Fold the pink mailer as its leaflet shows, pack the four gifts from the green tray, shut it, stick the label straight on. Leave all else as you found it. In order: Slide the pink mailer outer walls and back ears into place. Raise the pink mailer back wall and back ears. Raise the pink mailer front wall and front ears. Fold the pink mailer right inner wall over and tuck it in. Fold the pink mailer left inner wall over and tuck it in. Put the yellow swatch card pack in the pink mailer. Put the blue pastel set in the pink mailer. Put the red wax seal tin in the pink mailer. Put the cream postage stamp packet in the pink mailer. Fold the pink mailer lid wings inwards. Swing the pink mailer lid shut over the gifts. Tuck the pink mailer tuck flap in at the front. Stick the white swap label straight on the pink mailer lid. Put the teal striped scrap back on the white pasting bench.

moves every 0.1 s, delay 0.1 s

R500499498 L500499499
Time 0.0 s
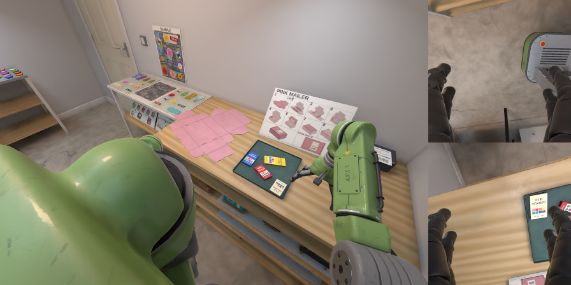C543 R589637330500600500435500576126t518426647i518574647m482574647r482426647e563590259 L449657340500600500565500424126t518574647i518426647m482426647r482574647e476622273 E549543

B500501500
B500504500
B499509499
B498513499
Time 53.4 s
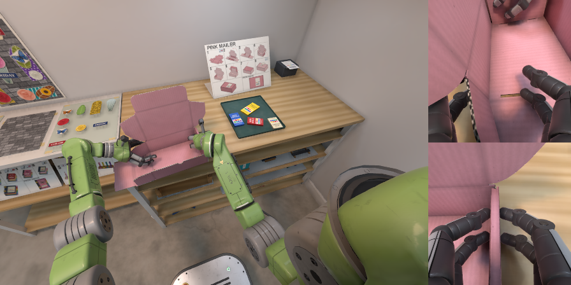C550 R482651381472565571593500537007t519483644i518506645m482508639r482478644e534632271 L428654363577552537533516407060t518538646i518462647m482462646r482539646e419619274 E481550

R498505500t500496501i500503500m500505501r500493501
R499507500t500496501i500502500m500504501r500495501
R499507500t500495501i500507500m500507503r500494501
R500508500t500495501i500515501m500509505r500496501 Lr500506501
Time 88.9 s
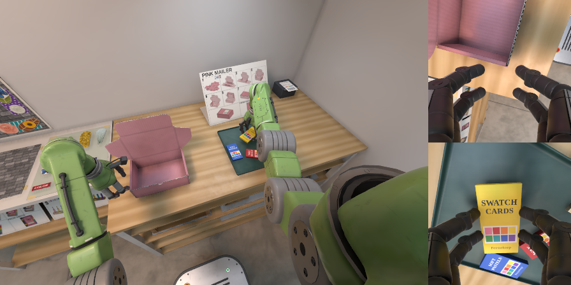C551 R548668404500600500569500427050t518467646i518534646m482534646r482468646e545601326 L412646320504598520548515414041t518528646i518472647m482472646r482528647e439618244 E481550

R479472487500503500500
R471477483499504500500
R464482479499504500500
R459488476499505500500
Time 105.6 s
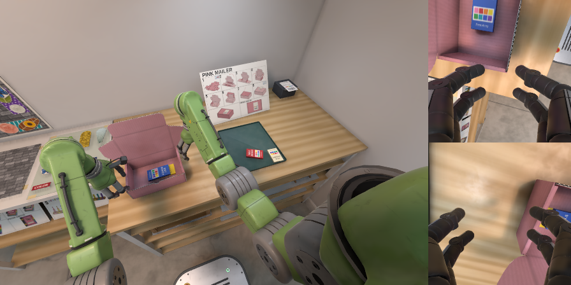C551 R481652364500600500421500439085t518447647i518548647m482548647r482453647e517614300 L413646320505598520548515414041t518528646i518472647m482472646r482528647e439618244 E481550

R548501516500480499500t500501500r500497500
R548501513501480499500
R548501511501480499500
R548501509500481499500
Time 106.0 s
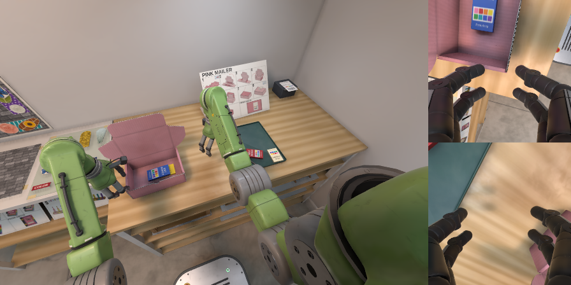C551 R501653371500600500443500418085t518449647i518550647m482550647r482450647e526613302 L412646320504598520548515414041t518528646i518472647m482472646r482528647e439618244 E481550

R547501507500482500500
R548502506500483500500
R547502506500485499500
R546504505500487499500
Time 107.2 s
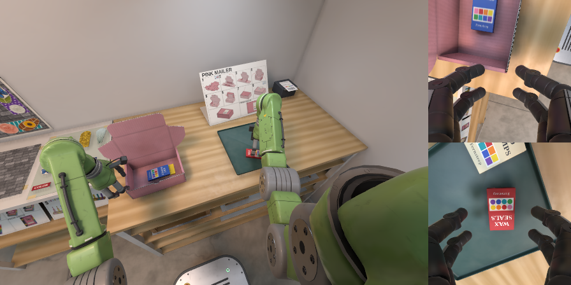C551 R551665378500600499485499401085t518449647i518550647m482550647r482450647e546615303 L412646320504598520548516414041t518528646i518472647m482472646r482528647e439618244 E481550

R499499498e500488498
Re500493498
hold
hold
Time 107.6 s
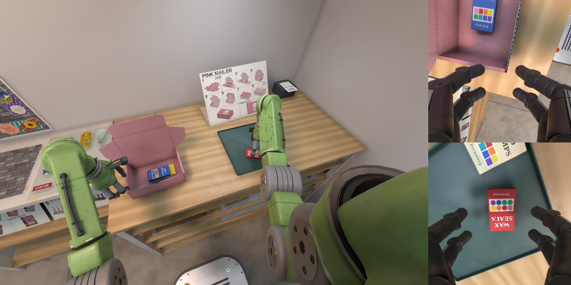C550 R552666379500600500485500401085t518449647i518550647m482550647r482450647e546613302 L412647320504598520548515414041t518528646i518472647m482472646r482528647e439619244 E481550

hold
hold
R499498499
hold
R499499498
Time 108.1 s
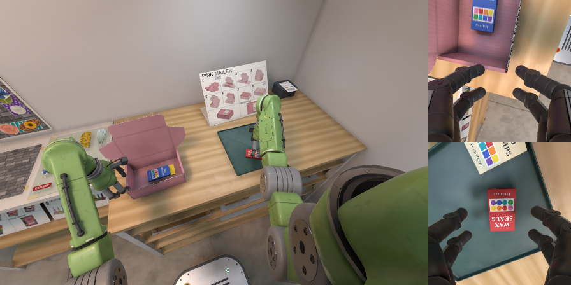C551 R552666379500600500485500401085t518449647i518550647m482550647r482450647e546613302 L412647320504598520548515414041t518528646i518472647m482472646r482528647e439619244 E481550

hold
hold
hold
R500513497t500506500i500496500m500496500r500504500
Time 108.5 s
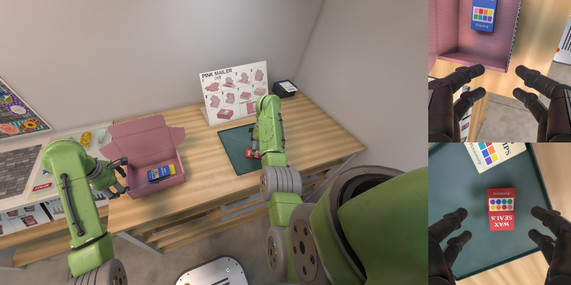C551 R551666378500600500485500401085t518449647i518550647m482550647r482450647e545613302 L412647320504598520548515414041t518528646i518472647m482472646r482528647e439619244 E481550

R499526496501499500500
R499525496i500496500m500496500r500504500
R500517497i500496500m500496500r500505500
R500511498i500496500m500496500
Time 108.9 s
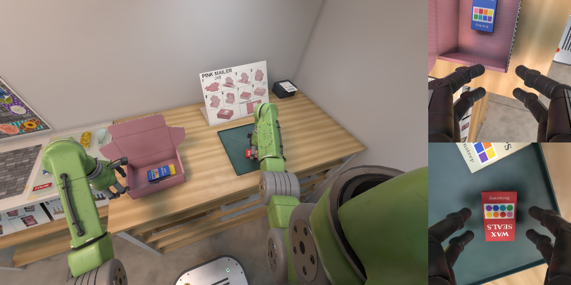C551 R551675377500600500486500401076t518455647i518547647m482547647r482453647e545617300 L412647320504598520548515414041t518528646i518472647m482472646r482528647e439619244 E481550

R500508499t500501500i500496500m500496500r500505500
R500504499t500503500i500496500m500496500r500505500
R500503499i500496500m500496500r500505500
Rt500504500i500495500m500495500r500505500
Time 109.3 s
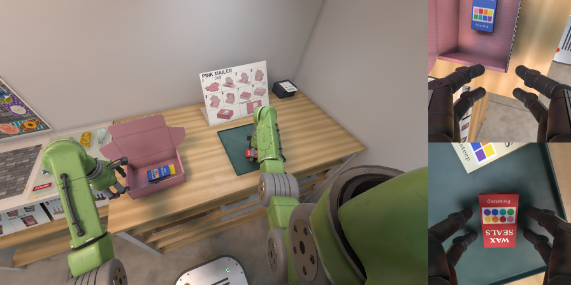C551 R551678377500600500486500401070t518457647i518543647m482543647r482459647e545619300 L412647320504598520548516414041t518528646i518472647m482472646r482528647e439619244 E481550

R500502499500500500500t500505500r500505500
Ri500495500m500495500r500505500
Rt500505500i500495500m500495500r500505500
Rt500505500i500495500m500495500r500505500
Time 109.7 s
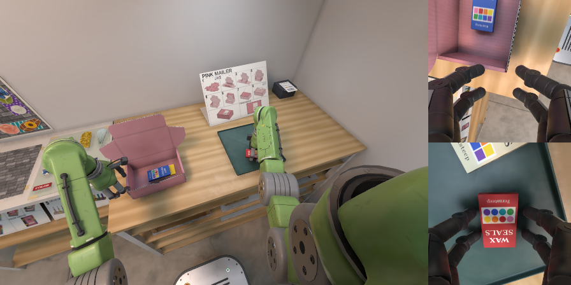C550 R551678378500600500486500401062t518461647i518540647m482540647r482464647e545619301 L412647320504598520548516414041t518528646i518472647m482472646r482528647e439619244 E481550

Rt500505500i500495500m500495500r500505500
R500498498t500506500i500495500m500495500r500505500
R501492499t500506500i500495500m500495500r500505500
R500481500t500506500i500495500m500495500r500505500
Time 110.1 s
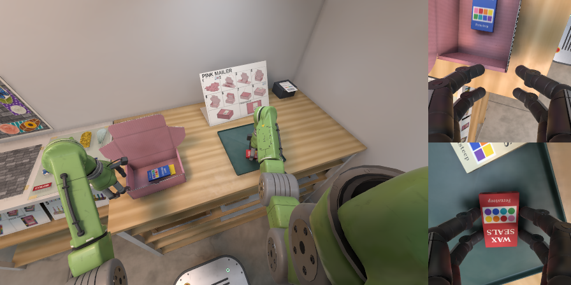C550 R551678377500600500486500401050t518469647i518535647m482535647r482469647e545619300 L412647320504598520548516414041t518528646i518472647m482472646r482528647e439619244 E481550

R500474499t500502500i500499500m500499500r500501500
R500481498t500506498i500491498m500491498r500509498
R500492498t500511496i500483496m500483496r500516495
Rt500515495i500478494m500478494r500521493
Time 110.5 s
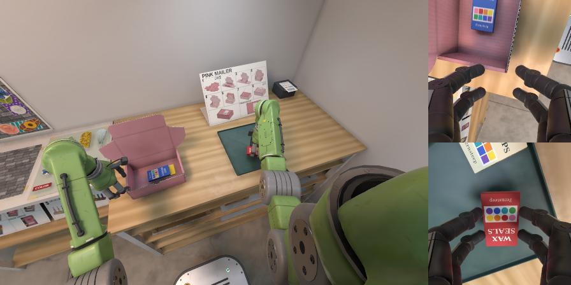C551 R551670377500600501486501401046t518471647i518533647m482533647r482471647e545616300 L412647320504598520548516414041t518528646i518472647m482472646r482528647e439619244 E481550

hold
hold
hold
R496486498
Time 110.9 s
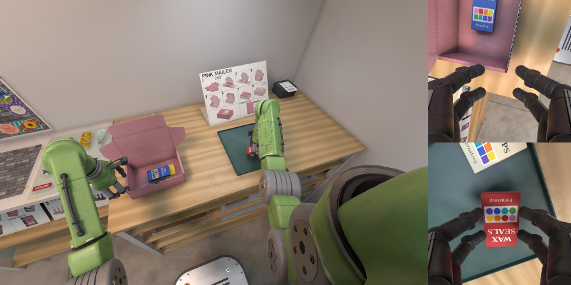C551 R551670377500600500486500401044t518472646i518533646m482533646r482472646e545615300 L412647320504598520548515414041t518528646i518472647m482472646r482528647e439619244 E481550

R490473498500499500500
R480469497500497500500
R470473495500496500500
R460480495500495500500
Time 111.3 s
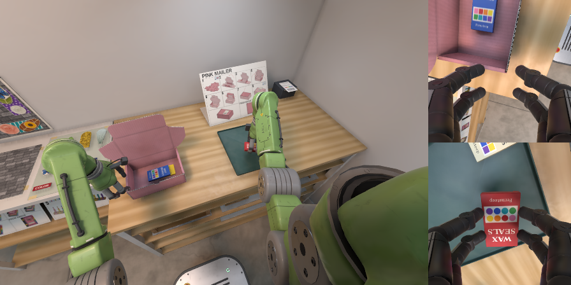C551 R547661377500600501488501401044t518472646i518533646m482533646r482472646e544612300 L412647320504598520548516414041t518528646i518472647m482472646r482528647e439619244 E481550

R454486495499493500500
R449491494499492500500
R446495493500491501500
R444497492500490501500
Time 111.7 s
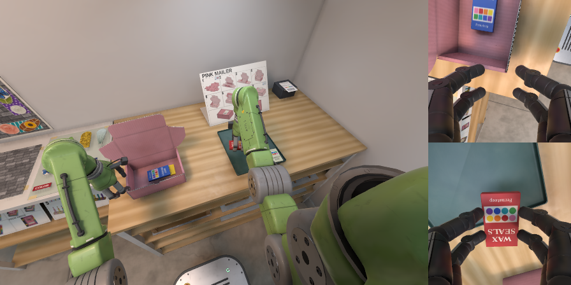C551 R525655375501600500499500400044t518472646i518533646m482533646r482472646e536609300 L412647320504598520548515414041t518528646i518472647m482472646r482528647e439619244 E481550

R443497490500489500500
R442497487500489500500
R441497485500489501500
R441498481500489501500
